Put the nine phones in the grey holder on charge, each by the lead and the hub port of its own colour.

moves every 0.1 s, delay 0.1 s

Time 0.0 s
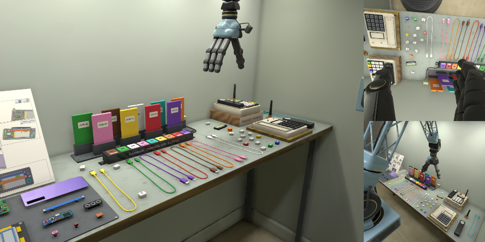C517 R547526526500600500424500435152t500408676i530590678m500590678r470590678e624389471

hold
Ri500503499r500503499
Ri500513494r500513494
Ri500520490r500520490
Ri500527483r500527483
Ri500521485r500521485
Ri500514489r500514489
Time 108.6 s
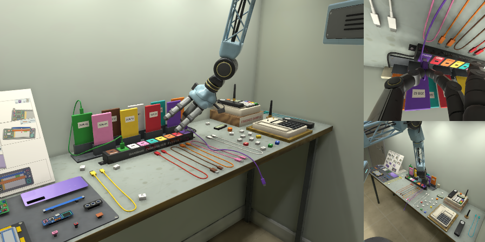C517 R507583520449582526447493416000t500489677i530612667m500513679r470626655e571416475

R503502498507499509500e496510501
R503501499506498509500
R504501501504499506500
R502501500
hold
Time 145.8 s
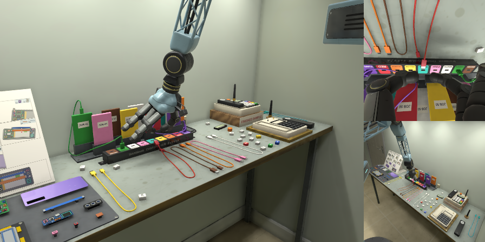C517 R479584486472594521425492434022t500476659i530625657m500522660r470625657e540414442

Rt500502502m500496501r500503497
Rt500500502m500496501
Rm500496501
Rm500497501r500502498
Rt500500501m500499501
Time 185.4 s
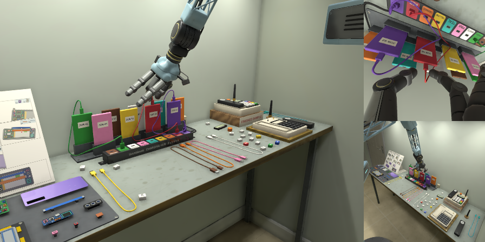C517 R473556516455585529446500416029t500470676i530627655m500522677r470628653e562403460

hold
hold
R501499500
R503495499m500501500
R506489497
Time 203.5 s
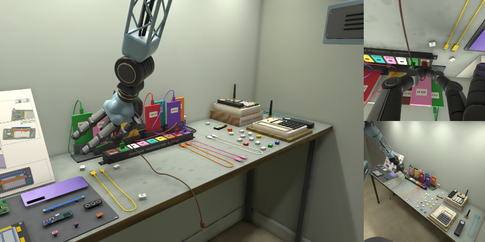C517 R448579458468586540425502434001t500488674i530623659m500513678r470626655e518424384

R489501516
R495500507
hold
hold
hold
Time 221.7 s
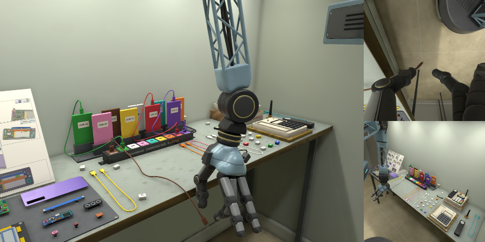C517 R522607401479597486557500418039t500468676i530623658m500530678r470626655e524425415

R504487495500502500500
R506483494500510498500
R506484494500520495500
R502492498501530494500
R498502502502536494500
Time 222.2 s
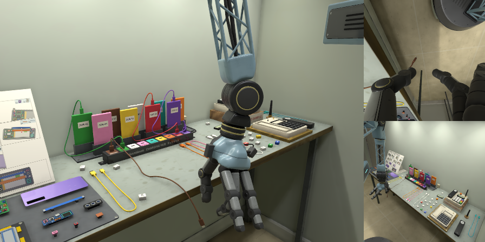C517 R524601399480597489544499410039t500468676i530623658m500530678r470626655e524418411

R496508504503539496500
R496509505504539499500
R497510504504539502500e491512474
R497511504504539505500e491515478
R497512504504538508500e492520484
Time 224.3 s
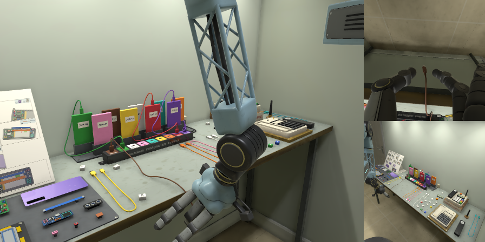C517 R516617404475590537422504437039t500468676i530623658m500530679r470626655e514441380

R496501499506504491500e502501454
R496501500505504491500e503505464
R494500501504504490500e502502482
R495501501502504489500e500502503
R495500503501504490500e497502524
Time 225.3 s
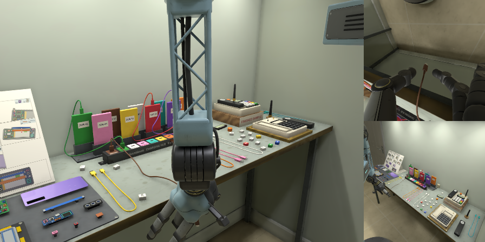C517 R512619407505585552422536449039t500468676i530623658m500530679r470626655e514443372

hold
hold
Rt500507501m500496501
Rt500506502
Rt500506501m500496501
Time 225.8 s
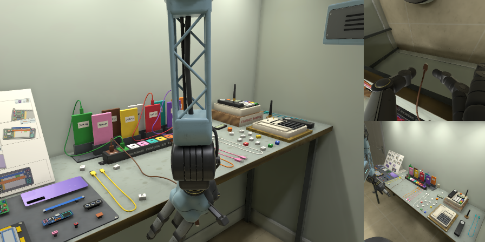C517 R512618407506585552422536449038t500469676i530623658m500530679r470626655e514443372

Rt500508500m500495500
Rt500509499m500494499
Rt500509499m500494499
Rt500510499m500494499
Rt500509498m500494499
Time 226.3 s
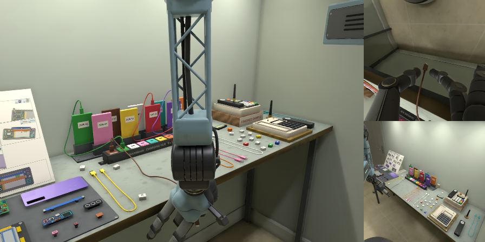C517 R512618407506585552422536449018t500480676i530623658m500522679r470626655e514443372

Rt500507499m500494500
Rm500494499
Rt500503499m500494499
Rt500503499m500493498
Rt500504499m500493498
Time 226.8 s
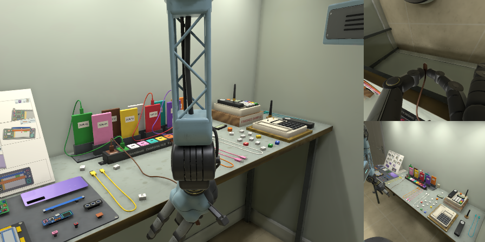C517 R512618407506585552422536449002t500489675i530623658m500515678r470626655e514443372

Rm500492498
Rm500492497
Rt500504498m500491496
hold
hold
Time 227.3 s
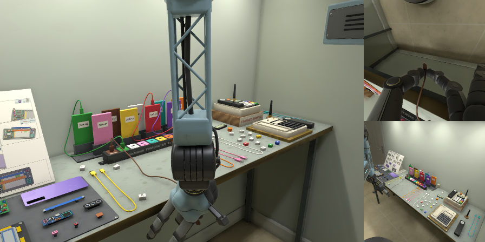C517 R512618407506585552422536449001t500489676i530623658m500513678r470626655e514443372

hold
hold
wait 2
R507487493499498500500
R513472486497496500500
R512455485496493501500
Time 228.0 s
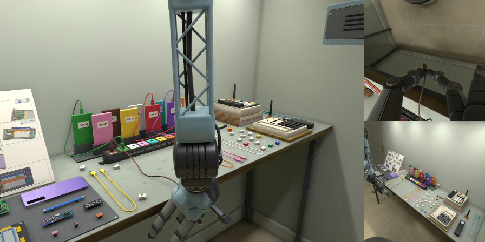C517 R513615405505586551423535447001t500489675i530623658m500513678r470626655e514441371

R508446491495491501500e514440495
R503442500494490501500e518436503
R499442506494490501500e521436513
R496443510494489501500
R494444511494488502500
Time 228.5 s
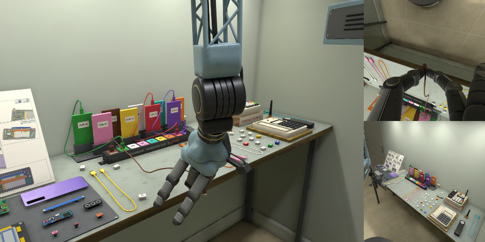C517 R515587403494591542433527431001t500489675i530623658m500513678r470626655e522411371

R492444513494487502500
R491444513493486503500
R490444514493486503500
R487444517494485504500e545448533
R483443519494484505500e549451534
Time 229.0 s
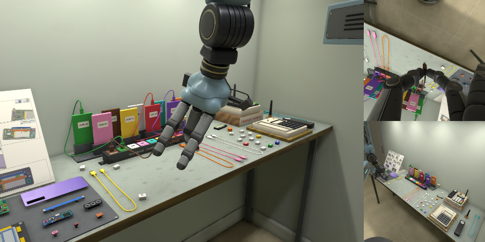C517 R510557409481594527452515414001t500489675i530624658m500513678r470626655e540380385

R478443522494483505500e550456534
R473443524494483505500
R467447526494484506500
R464451527495485507500
R459456529496486507500
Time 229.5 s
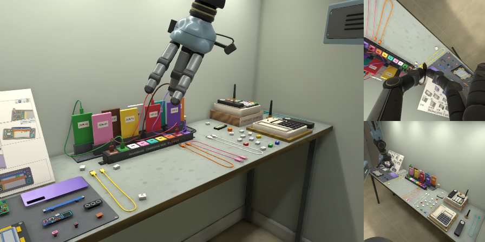C517 R496528420466594510479503402001t500489675i530624658m500513678r470626655e565359402

R454460531496487506500
R448468531496488506500
R443476532497490506500e496514530
R439487532498493505500e481522521
R436497529
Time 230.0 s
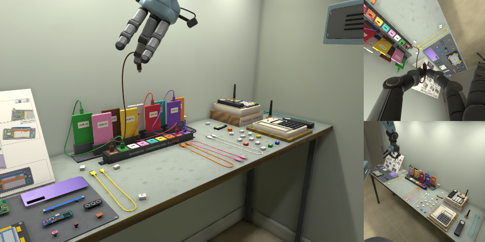C517 R470511437457590496500496400001t500489675i530624658m500513678r470626655e572358416

R437508528
R440516531
R448522539
R456527546e467548522
R468531552e475548528
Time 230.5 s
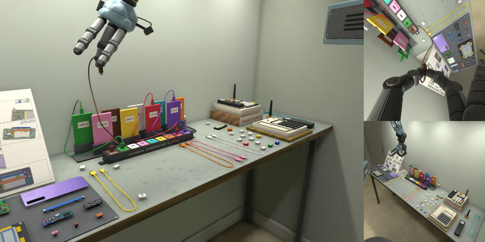C517 R440517454456590495502495400001t500489675i530624658m500513678r470626655e553377422

R480534556e483547534
R492536560e490546538
R498538560e494546538
R503540555e498545536
R506540548e501542533
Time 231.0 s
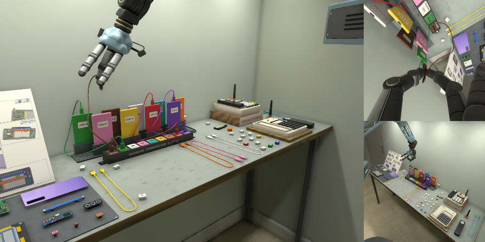C517 R433535483456590495502495400001t500489675i530624658m500513678r470626655e544401438

R509536538e501536527
R510530528e503527521
R507520516e503517514
Re502507507
R501501501
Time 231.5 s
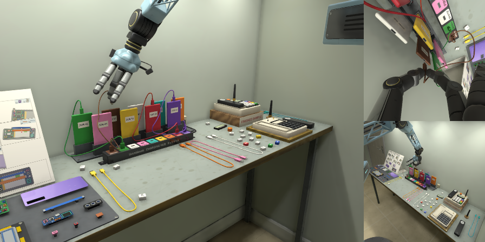C517 R436551499455589495502495400001t500489675i530624658m500513678r470626655e545418451

hold
hold
hold
hold
hold
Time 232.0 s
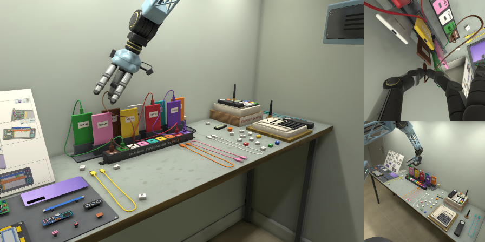C517 R436551499455589495502495400001t500489675i530624658m500513678r470626655e545419452

R500499500
hold
hold
R500502500500500501500
R500504500500500502500
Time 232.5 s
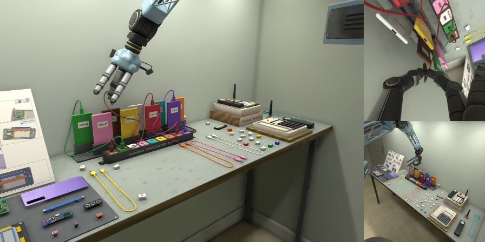C517 R436551499455589495502496400001t500489675i530624658m500513678r470626655e545418451

R500506500500500503500
R499505500500501503500
hold
hold
hold
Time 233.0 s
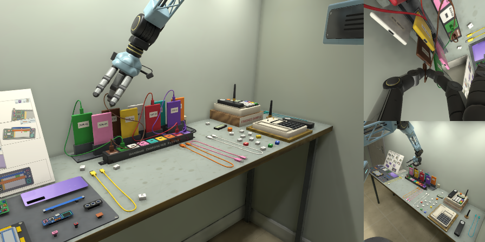C517 R436553499452588496501496400001t500489675i530624658m500513678r470626655e547420454

R501500500
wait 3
R499502500
R498504500499500500500
R498504500
R498502500
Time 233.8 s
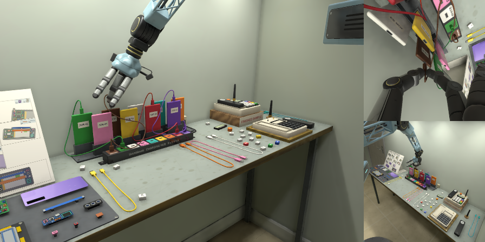C517 R435554499452588495501495400001t500489675i530624658m500513678r470626655e546421454

R500502500
R501503499
R501504500
R501504500
R501504500
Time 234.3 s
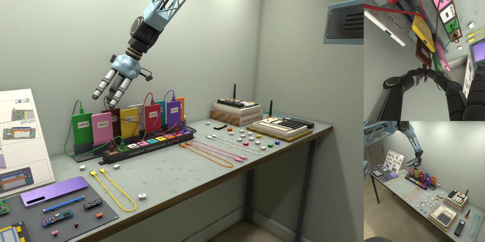C517 R435555499452587495501495400001t500489675i530624658m500513678r470626655e546422455

hold
hold
hold
R500504500501498499500
R500506500501497498500
R500507499
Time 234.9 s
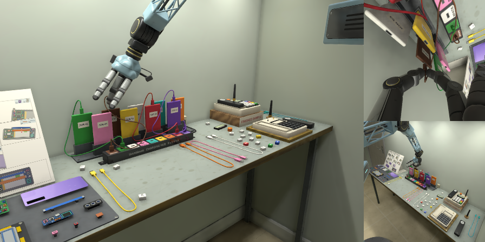C517 R435556499452588495503496400001t500489675i530624658m500513678r470626655e546423455

R500508499e495506497
R500507499
R500506499
Rt500501500i500503497m500494498
Rm500494499
Rt500501501
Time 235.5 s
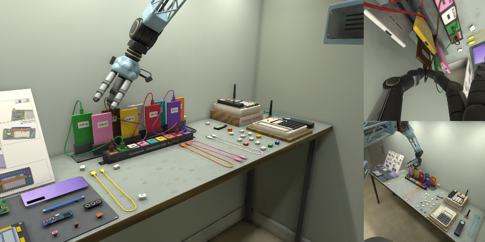C517 R435557499453588495504496400001t500489675i530624657m500513678r470626655e545424454

hold
Rm500493498
Rt500502500
hold
R500503499
R500499500
R500499500
Rt500501499m500494498
Rt500502498m500491497
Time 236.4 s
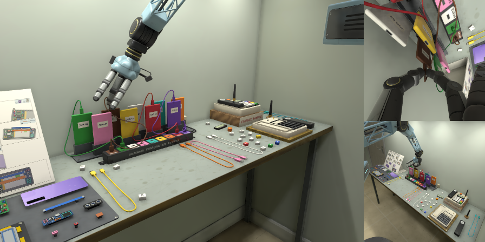C517 R435556499453588494504496400001t500489676i530624657m500513679r470626655e545424453

Rt500502497
Rt500504496m500491496
Rt500496498m500504500
Rt500496498m500504500
Rt500495498m500504499
Rt500492500i500503497m500504499
Rt500489502m500504499
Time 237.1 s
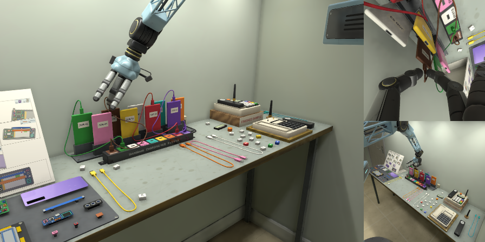C517 R435556499453588494504496400007t500484673i530624657m500515678r470626655e545424453

Rt500488503m500506501
Rm500506501
Ri500503497m500506501
Rm500506501
Rm500506500
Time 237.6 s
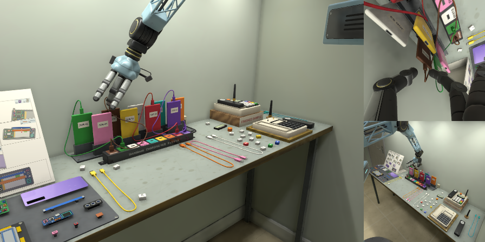C517 R435556499453588494504496400026t500471675i530625657m500521678r470626655e545424453

Rt500499500i500503497m500505500
hold
Ri500503497
R501499500i500503497
R503494500
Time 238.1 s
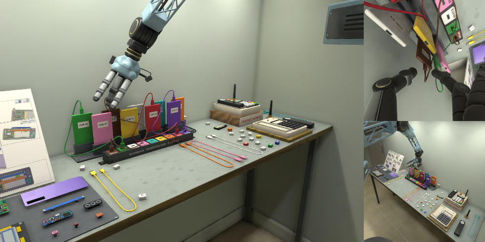C517 R435556499453588494504496400035t500470676i530626656m500528678r470626655e545424453

R506489500
R510482501
R512478501
R512476502
R511479501
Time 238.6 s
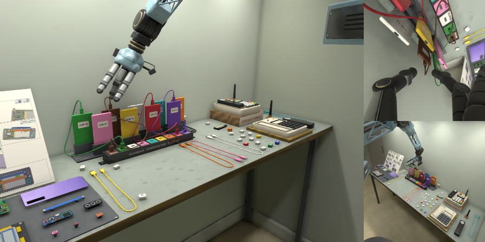C517 R439549499453588495503496400036t500470676i530627654m500529678r470626655e548416454

R507488500
R502495500
hold
R500500500
R503499500t500484498i500497502m500516497r500498502
